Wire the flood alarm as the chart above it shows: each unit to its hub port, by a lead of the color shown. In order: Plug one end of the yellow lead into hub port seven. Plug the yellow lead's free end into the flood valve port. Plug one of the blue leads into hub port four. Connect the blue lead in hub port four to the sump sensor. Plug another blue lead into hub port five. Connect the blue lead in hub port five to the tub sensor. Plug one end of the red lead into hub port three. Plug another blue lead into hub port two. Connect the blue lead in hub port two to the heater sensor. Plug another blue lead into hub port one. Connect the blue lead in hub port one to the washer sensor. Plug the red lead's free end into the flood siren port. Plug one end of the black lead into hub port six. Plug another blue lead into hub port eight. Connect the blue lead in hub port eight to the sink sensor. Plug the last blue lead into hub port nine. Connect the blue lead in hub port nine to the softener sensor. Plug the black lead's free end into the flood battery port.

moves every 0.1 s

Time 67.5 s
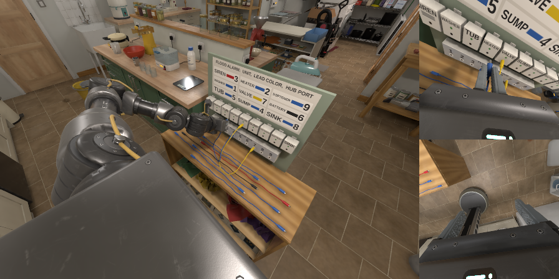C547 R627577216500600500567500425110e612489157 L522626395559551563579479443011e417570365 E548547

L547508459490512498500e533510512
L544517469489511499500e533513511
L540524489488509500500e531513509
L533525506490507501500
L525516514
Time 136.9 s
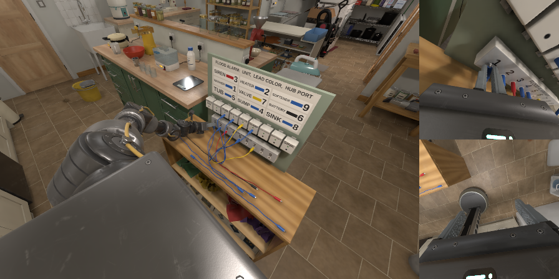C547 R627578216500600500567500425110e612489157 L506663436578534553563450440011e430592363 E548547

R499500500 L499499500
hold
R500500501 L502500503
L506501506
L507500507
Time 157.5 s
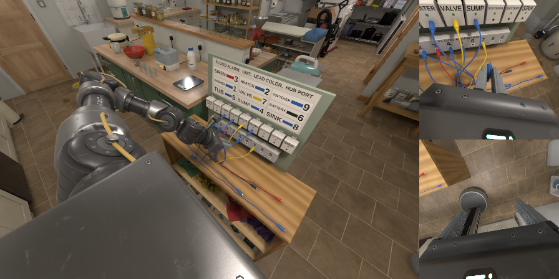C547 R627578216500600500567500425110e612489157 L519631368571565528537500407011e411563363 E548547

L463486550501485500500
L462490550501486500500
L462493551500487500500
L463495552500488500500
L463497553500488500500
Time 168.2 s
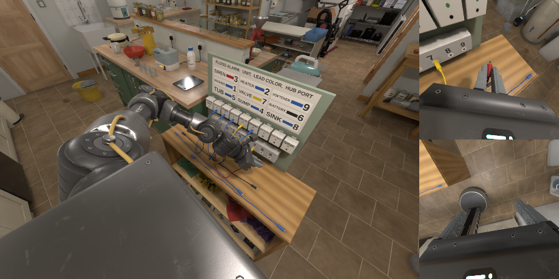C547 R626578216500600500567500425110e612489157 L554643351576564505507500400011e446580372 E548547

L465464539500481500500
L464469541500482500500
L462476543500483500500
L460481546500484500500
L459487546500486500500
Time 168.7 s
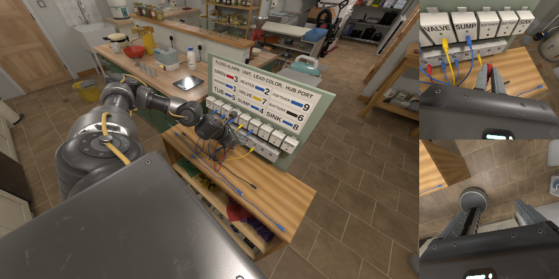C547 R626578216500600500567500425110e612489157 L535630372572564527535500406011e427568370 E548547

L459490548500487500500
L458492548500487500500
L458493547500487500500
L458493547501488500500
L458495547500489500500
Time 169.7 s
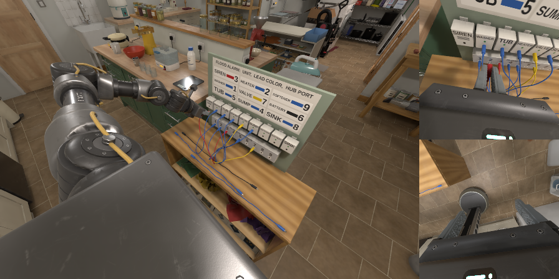C547 R626578216500600500567500425110e612489157 L494626419558565550566500425011e403555358 E548547

L461503546501493500500
L474512543501493500500
L498526536501495500500
L518529528500497500500e532519521
L523520522
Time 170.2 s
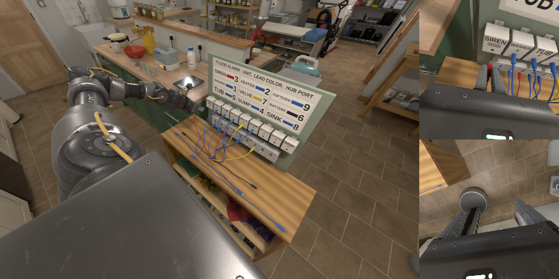C547 R627577216500600500567500425110e612489157 L490635437554564555571500430011e409560362 E548547

L517507515
L508502506500499501500
hold
hold
hold
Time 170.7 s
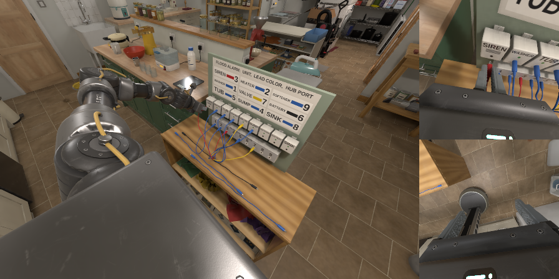C547 R627578216500600500567500425110e612489157 L493636440553565555572500431011e414562365 E548547

hold
L502501501
L504501502
L505500505
L507499507
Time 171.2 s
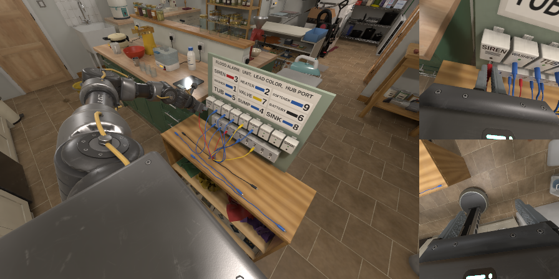C547 R626578216500600500567500425110e612489157 L494636441553565555572500431011e415562365 E548547

L508499508
L509500508
L508500508
L508499509501500499500
L509500509
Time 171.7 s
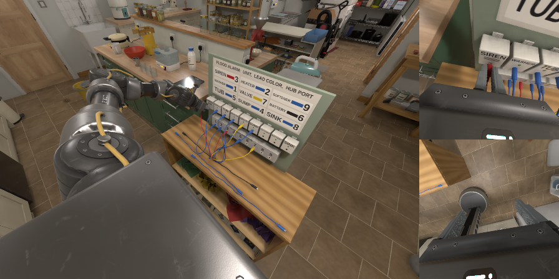C547 R627578216500600500567500425110e613489158 L497636444553565554572500430011e419564368 E548547

L509499510
hold
hold
L503499504
L501499502
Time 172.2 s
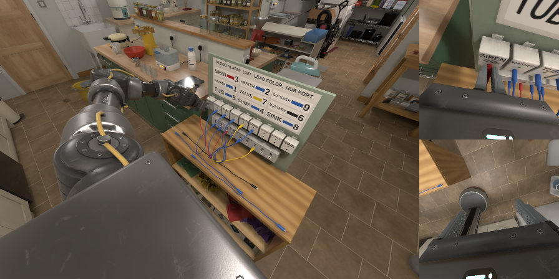C547 R627578216500600500567500425110e612489158 L498636444552565555572500431011e420564368 E548547

L500499500
L499499499
L499499498
R500500500 L498499498
R500500500
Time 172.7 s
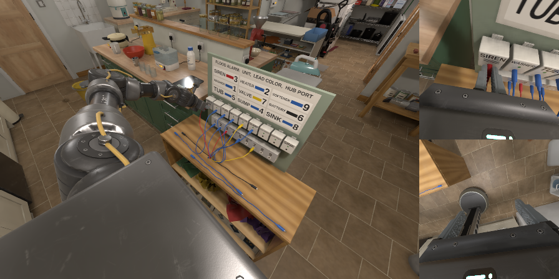C547 R626578216500600500567500425110e612489157 L497636443553564555572500431011e418563366 E548547

hold
hold
L498499498500500500510
L498499498500500500508
hold
hold
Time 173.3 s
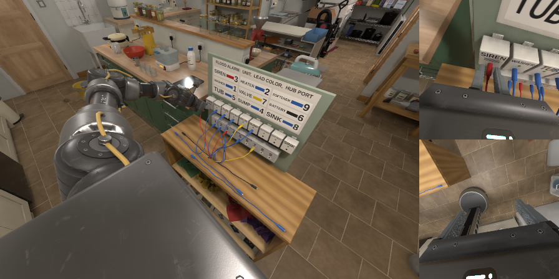C547 R627578216500600500567500425110e612489157 L496636443553564555572500431019e418563367 E548547

L498498498
R501500499 L494492493
R500500499 L486482484
L477471475
L475466465500502500500
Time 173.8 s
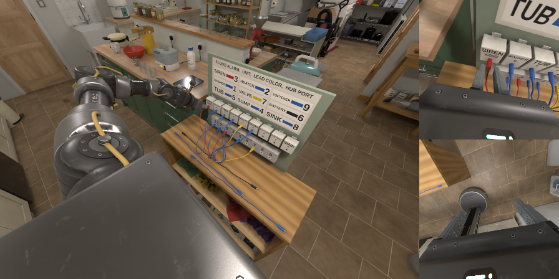C547 R626578216500600500567500425110e612489157 L491630438553564555572500431019e410559362 E548547

L479469457500505500500
L496484451500509500488
L515501449499514500500
L531515449499517500500
L537521450499519500500
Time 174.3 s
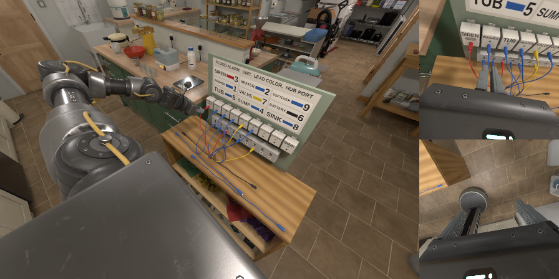C547 R627578216500600500567500425110e612489157 L492624415561564546560500420003e399553356 E548547

L538521450500519500500
L538520449500519500500
L537518449500518499500
L537516449500518499500
L538515449499518500500
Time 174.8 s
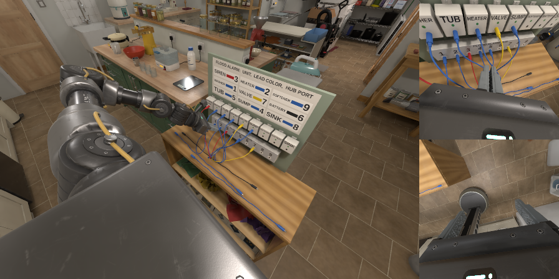C547 R626578216500600500567500425110e612489157 L510634390573564525532500405003e406559360 E548547

L539514449499518500500e526513515
L538513448500518500500
L537512449500518500500
L536516450500518500500
L536521451500518500500
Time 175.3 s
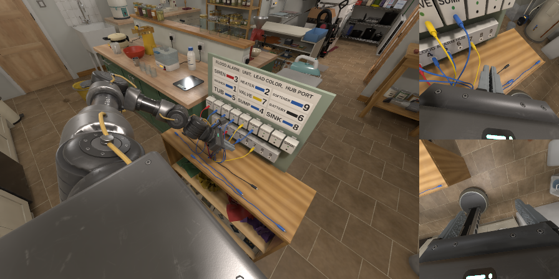C547 R626578216500600500567500425110e612489157 L529641365577564502502500400003e420567367 E548547

L533527455500518500500
L531534459499518500500
L529540465499518500500
L528546470500518500500
L527549479500517500500e548529500
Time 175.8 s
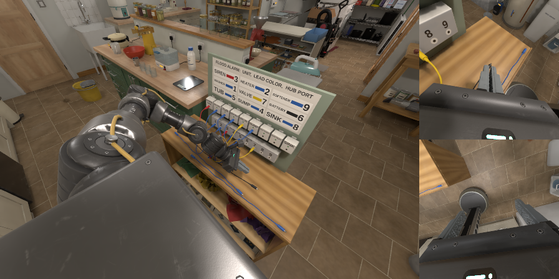C547 R626578216500600500567500425110e612489157 L544659346573564478471500404003e440581370 E548547

L525551488500517500500
L521546495500515500500
L515535498500511500500
L509522499501506500521
hold
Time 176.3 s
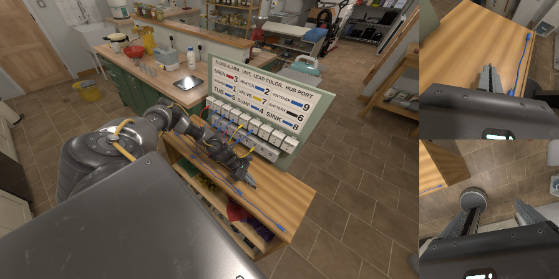C547 R626578216500600500567500425110e612489157 L554678342567564462451500413003e459592368 E548547

L500502500500501500500
hold
hold
hold
hold
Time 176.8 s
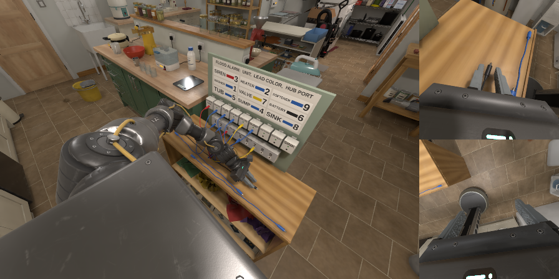C547 R626578216500600500567500425110e612489157 L554679342567564461450500413024e459592368 E548547

hold
hold
L501502499500500500497
L503505499
L505508498
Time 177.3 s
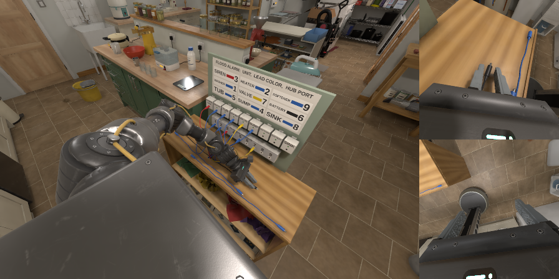C547 R626578216500600500567500425110e612489157 L555680342567564461450500413021e460593367 E548547

L504509498
L503509498
L501507498
L501504499
hold
